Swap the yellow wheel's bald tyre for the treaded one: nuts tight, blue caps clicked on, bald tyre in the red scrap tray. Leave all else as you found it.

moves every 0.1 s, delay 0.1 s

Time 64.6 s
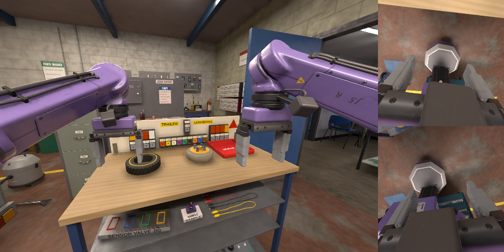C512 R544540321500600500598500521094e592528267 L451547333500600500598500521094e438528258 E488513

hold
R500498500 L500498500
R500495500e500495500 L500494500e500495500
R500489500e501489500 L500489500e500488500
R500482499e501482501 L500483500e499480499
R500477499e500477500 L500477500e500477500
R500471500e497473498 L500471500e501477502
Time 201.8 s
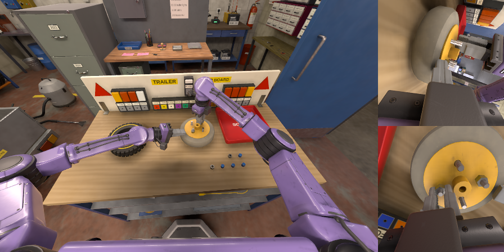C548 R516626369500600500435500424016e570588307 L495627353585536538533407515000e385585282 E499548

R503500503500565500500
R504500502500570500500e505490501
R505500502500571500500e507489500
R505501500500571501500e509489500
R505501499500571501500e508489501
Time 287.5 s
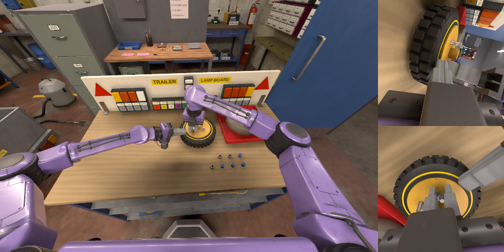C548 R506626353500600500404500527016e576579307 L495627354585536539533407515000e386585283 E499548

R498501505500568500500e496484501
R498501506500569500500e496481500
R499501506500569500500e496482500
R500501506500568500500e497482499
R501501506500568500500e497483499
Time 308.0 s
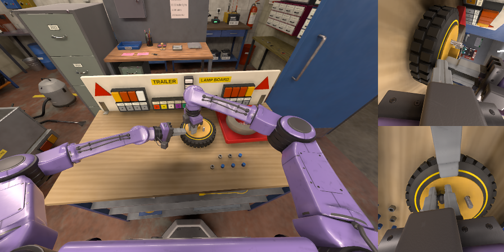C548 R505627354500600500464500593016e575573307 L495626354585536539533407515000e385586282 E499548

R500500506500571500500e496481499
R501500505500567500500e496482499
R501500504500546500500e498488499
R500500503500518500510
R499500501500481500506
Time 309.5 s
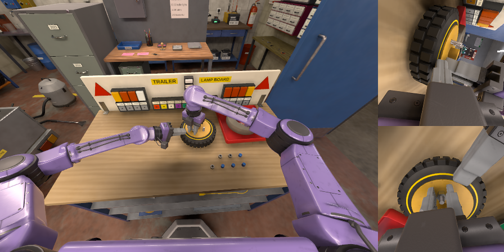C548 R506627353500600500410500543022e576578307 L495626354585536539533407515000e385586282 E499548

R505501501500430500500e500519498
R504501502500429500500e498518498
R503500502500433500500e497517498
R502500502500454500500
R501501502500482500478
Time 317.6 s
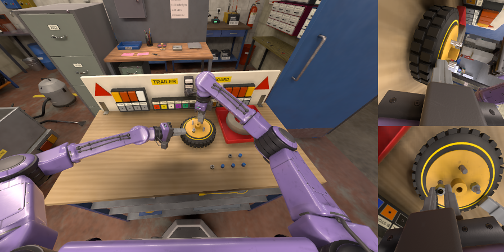C548 R517622369500600500461500408016e570585307 L495627354585536539533407515000e385586282 E499548

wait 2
R500504501
R500509501
R500512501
R500512501e500509498
Re500507498
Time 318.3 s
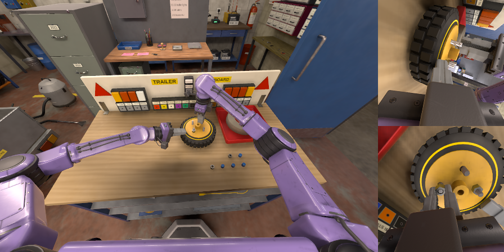C548 R517624369500600500461500408016e570587307 L495627354585536539533407515000e385586282 E499548

R500504501500504500500
R501501502500524500500
R502501503500547500500e503495500
R503500504500562500500
R504501503500567500500e505491501
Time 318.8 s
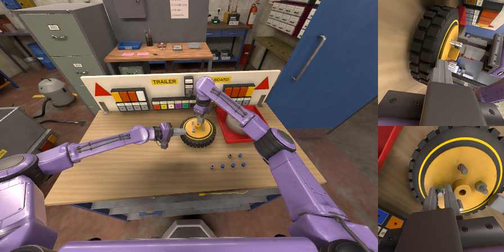C548 R517626370500600500438500421016e570587307 L495627354585536539533407515000e385586282 E499548

R504500503500568500500e506490500
R505500502500568500500e507490500
R505500501500568500500e508488500
R505500500500568500500e508489500
R504500499500568500500e509489499
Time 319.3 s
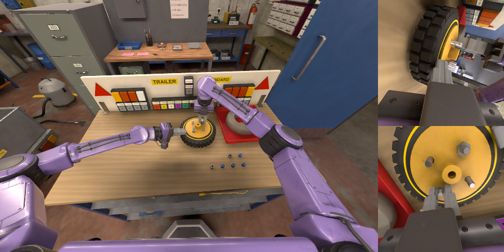C548 R519626371500600500401500516016e573583307 L495627354585536539533407515000e385586282 E499548

R504500498500568500500e509489499
R503500498500568500500e508487499
R503500497500568500500
R502500497500568500500e506486500
R501500497500568500500
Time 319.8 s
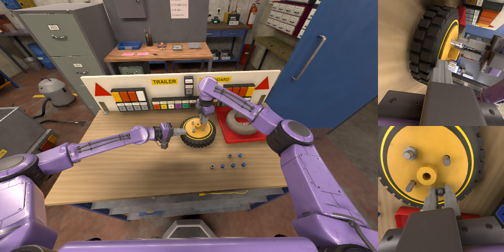C548 R521626369500600500468500595016e576577307 L495627354585536539533407515000e385586282 E499548

R500500497500568500500e504489499
R499499497500564500500
R499499498500544500500
R500499500500518500510
R501499502500481500506e500504500
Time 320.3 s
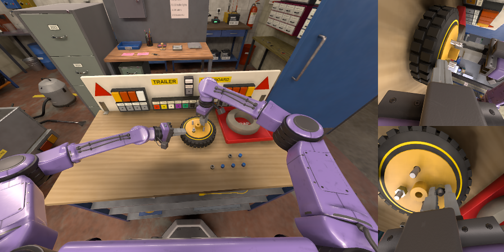C548 R520626367500600500561500579016e578571307 L496627354585536539533407515000e385586282 E499548

R501499503500452500500e499513501
R501500504500435500500
R500501505500430500500e495515501 Le501498502
R500501505500429500500e495514501
R499501505500429500500e492515502
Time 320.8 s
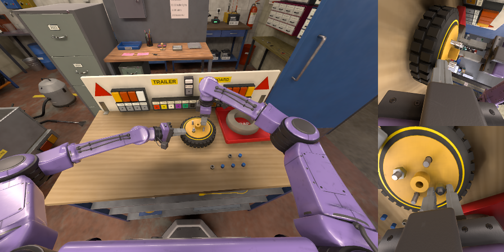C548 R521626369500600500500500600022e577575307 L495627354585536539533407515000e385586282 E499548

R498501505500429500500e492513501
R497501504500429500500e491513501
R496501503501429500500e492513501
R496501503501429500500e492511501
R496501502500429500500e493511499
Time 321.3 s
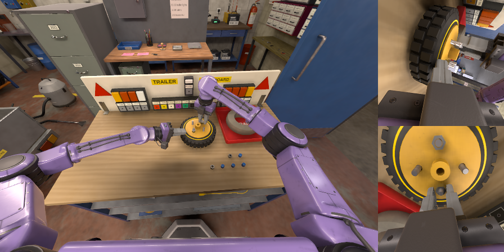C548 R520626370500600500410500543022e574582307 L495627354585536539533407515000e385585282 E499548

R496501501500430500500e493512499
R495501499500430500500e494511499
R496501499501433500500e495512499
R498501499500454500500
R500501499500482500478
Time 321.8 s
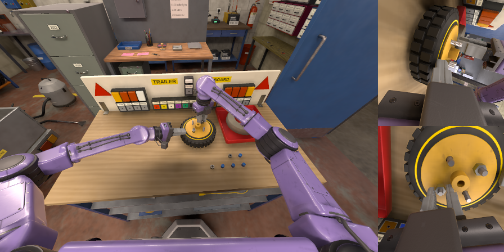C548 R518626370500600500421500439022e571586307 L496627354585536539533407515000e385585282 E499548

R501501501500519500500
R503501503500548500500e504492501
R504501503500565500500
R505501502500570500500e505490502
R505501501500571500500e507489501
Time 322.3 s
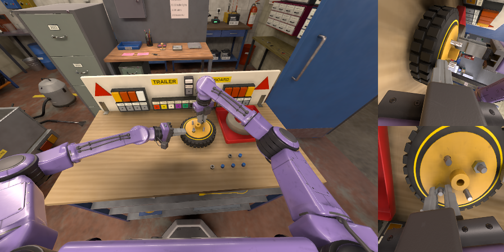C548 R518626370500600500407500464016e572585307 L495627354585536539533407515000e385586282 E499548

R505501500500571500500e506491501
R504501499500571500500e507490500
R504501498500571500500e506488501
R503501498500571500500e508487499
R502501497500570500500
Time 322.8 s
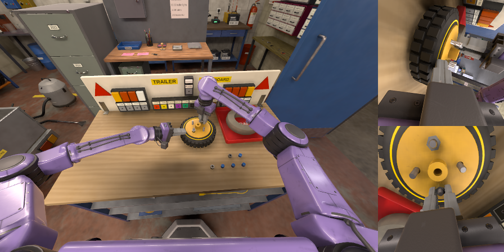C548 R520626370500600500420500560016e575580307 L495627354585536539533407515000e385585282 E499548

R501501497500571500500e506487499
R500501497500571500500
R499501497500571500500e503486499
R499501497500566501500
R499501499500546501500
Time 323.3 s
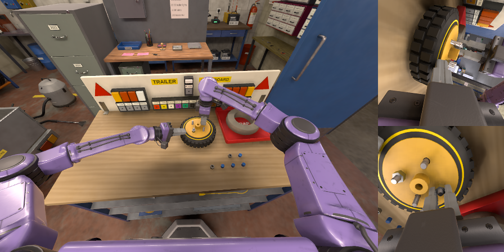C548 R521626368500600500519500598016e577573307 L495627354585536539533407515000e385586283 E499548

hold
R500501501500506500500
hold
hold
R501501503499475500510e498508501
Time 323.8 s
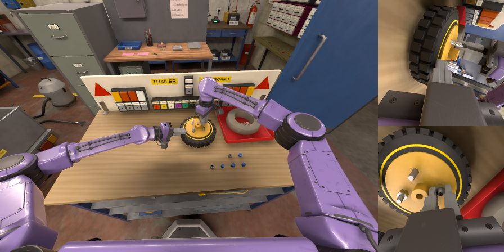C548 R520626367500600500565500576016e578570307 L495626354585536539533407515000e385585283 E499548

R502501504499450500506e499515501
R501501505500433500500e497517501
R501500505500430500500e497515500
R500500505500429500500e494515501
R499500505500429500500e495514500
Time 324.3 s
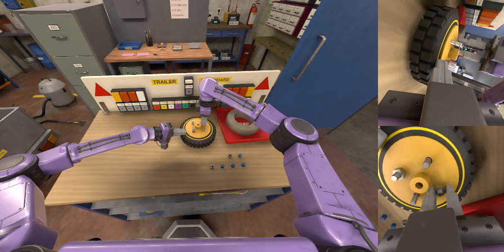C548 R521626369500600500500500600022e577576307 L495627354585536539533407515000e385586282 E499548

R497501504500429500500e492514501
R497502504500429500500e492511501
R496501504500429500500e492511500
R496501503500429500500e493512499
R496501501500429500500e494512499
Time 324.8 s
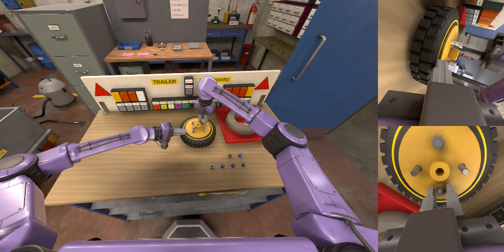C548 R520626370500600500410500543022e574581307 L495627354585536539533407515000e385586282 E499548

R496501500500429500500e494512499
R495501500500430500500e494510499
R496500499500434500500e495510499
R498501500500454500500
R499501500500481500478
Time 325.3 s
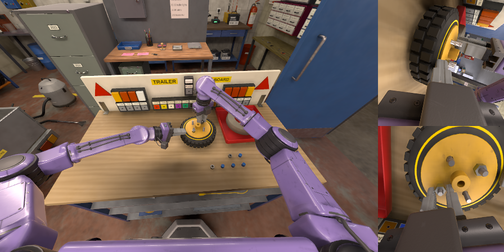C548 R518626370500600500421500439022e571586307 L496626354585536539533407515000e385585282 E499548

R501501501500519500500
R503501502500548500500e504492501
R504501503500566500500
R505501502500571500500e505491501
R505501501500571500500e507491500
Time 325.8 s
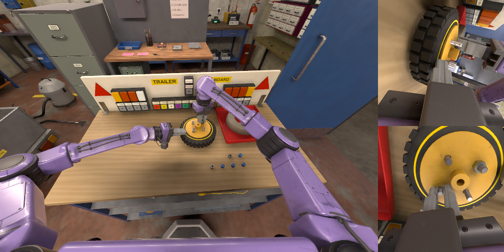C548 R518626370500600500407500464016e571585307 L496627354585536539533407515000e385585282 E499548

R504501500500571500500e508491499
R504501499500571500500e508488500
R503501498500571500500e507489500
R502501497500571500500
R501501497500571500500e507488499
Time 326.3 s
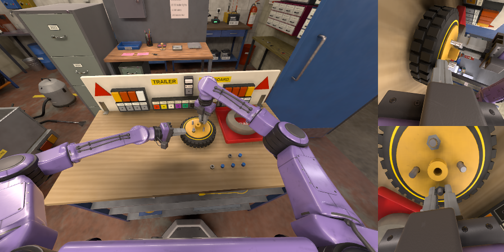C548 R520626370500600500427500569016e575580307 L495626354585536539533407515000e385585282 E499548

R500501497500571500500
R499501497500571500500e505489499
R498501497500571501500
R497501498500567501500
R498501499500546500500e502492499
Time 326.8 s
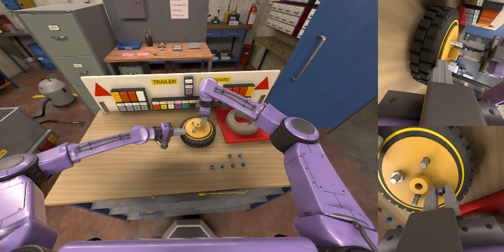C548 R521626368500600500519500598016e577574307 L495627354585536539533407515000e385586283 E499548

R499501501500518500510
R500501504500481500506
R500501505500452500500
R500500505500435500500e498513501
R501500505500430500500e497516500
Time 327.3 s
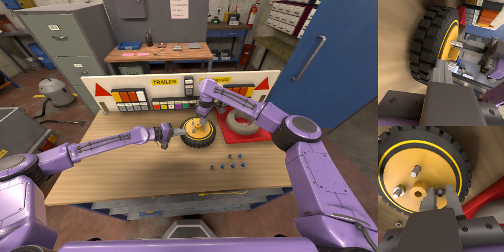C548 R521627368500600500552500586022e577573307 L495627354585536539533407515000e385586282 E499548

R500500506500429500500e496516500
R499501505500429500500e495514500
R498501505500429500500e492515501
R497501504500429500500e493513500
R496501503500429500500e492513500
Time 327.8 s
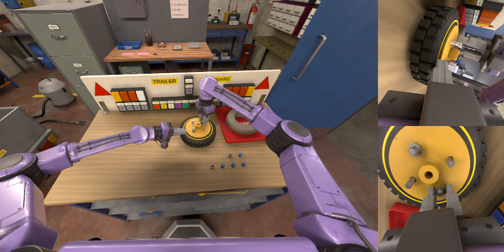C548 R520626370500600500438500578022e575579307 L495626354585536539533407515000e385585282 E499548

R496501503500429500500e492511500
R496501502500429500500e492511500
R496501501500429500500e494510499
R495501499500429500500e494511499
R496500499500434500500e496510498
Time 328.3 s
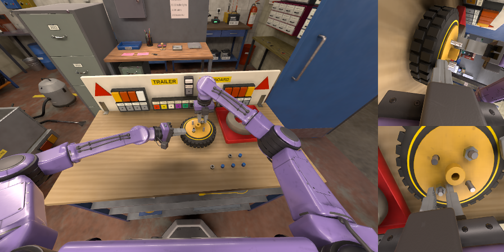C548 R519626370500600500403500478022e572585307 L495627354585536539533407515000e385585282 E499548

R498501499500454500500
R499501500500482500478
R501501501500519500500
R503501503500548500500e504494500
R504501503500565500500
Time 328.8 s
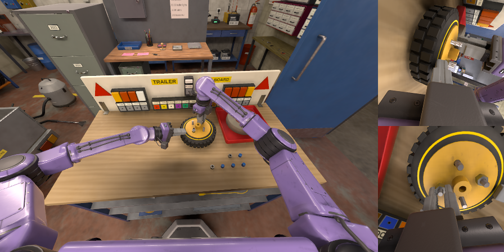C548 R518626370500600500432500427016e571587307 L495627354585536539533407515000e385586282 E499548

R505501502500570500500e506490501
R505501501500571500500e508489500
R504501500500571500500e506490501
R504501499500571500500e507491500
R503501498500571500500e507490500
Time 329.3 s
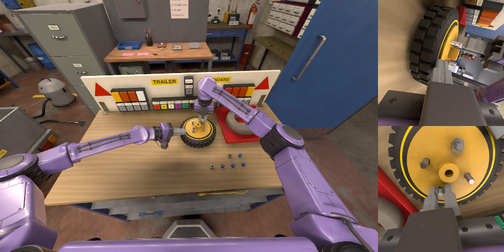C548 R520626370500600500405500530016e573582307 L495627354585536539533407515000e385585282 E499548

R502501498500571500500
R501501497500571500500e509486498
R500501497500571500500
R499501497500571500500e505487499
R498501497500571500500
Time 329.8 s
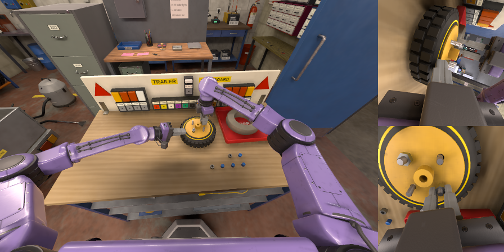C548 R521626369500600500486500599016e577576307 L495626354585536539533407515000e385585283 E499548

R498501498500566500500e504488498
R498501499500546500500
hold
hold
hold
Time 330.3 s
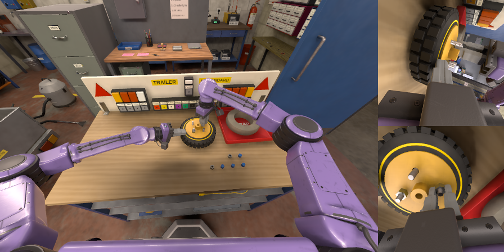C548 R521627367500600500565500576016e578572307 L495627354585536539533407515000e385586283 E499548

R499501502500500500500
hold
hold
R500501504500474500510e499508500
R501500505500449500506e499512500
R501501506500432500500e498515501
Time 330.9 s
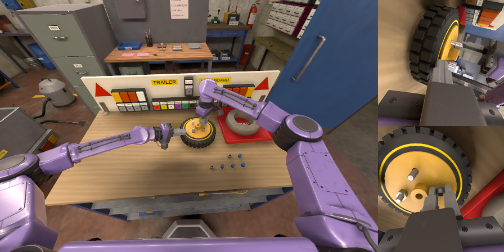C548 R521627368500600500560500580025e578573307 L495627354585536539533407515000e385586283 E499548

R501500505501429500500e497514501 Le502500502
R500501505500429500500e496514500
R498500505500429500500e493514501
R497501505500429500500e492513501
R497501505500429500500e492512500
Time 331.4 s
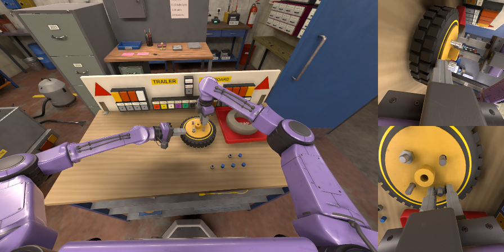C548 R521626369500600500457500590022e576578307 L495626354585536539533407515000e385585282 E499548

R497501504500429500500e492512500
R496501503500429500500e492511500
R496501501500429500500e494512499
R496501500500429500500e494512499
R496501499500429500500e494512499
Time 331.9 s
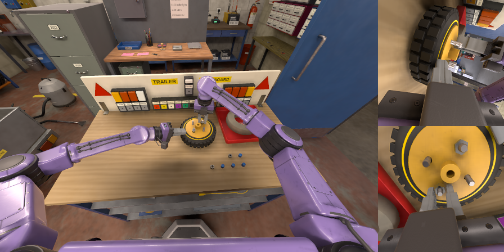C548 R519626371500600500400500500022e572584307 L496627354585536539533407515000e385586282 E499548

R496501499500434500500e495510499
R497501500500455500500
R499500501500482500478
R501501502500519500500
R503501503500548500500e505492500
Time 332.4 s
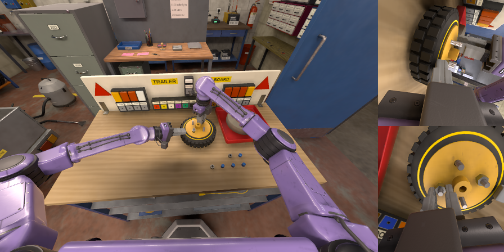C548 R517626370500600500433500426016e570587307 L496626354585536539533407515000e385585282 E499548

R504501503500565500500e506493499
R505501502500570500500e506493500
R505501501500571500500e508490500
R504501500500571500500e508489500
R504501499500571500500e509487500
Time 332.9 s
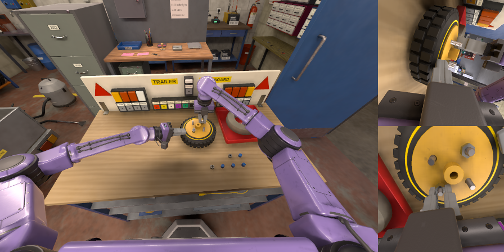C548 R519626371500600500400500508016e572584307 L495627354585536539533407515000e385586282 E499548

R503501498500571500500e508488500
R502501497500571500500
R501501497500570500500e508487499
R500501497500570500500e506489499
R499501497500571500500
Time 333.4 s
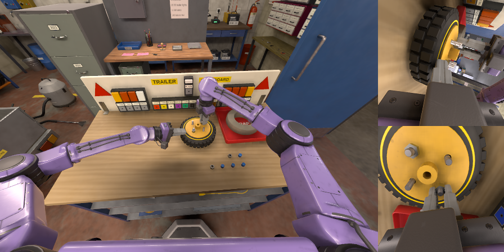C548 R521626369500600500464500593016e576577307 L495626354585536539533407515000e385585282 E499548

R498501497500571500500e504488499
R497501498500567500500
R497501500500546500500
R498501502500519500510
R499501504500481500506e499506500
